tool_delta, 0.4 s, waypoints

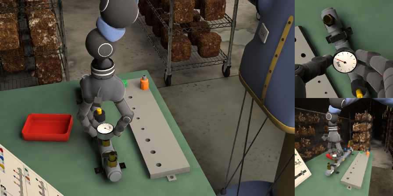R -109 768 939, 0 100 -1, -99 0 17, 41, tips 0 -32 176, 15 32 178, -15 30 178. Camera 862, 0 58 82, 100 -1 0

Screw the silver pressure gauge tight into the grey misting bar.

R501501501501499593485t500513496i500490498m500491498
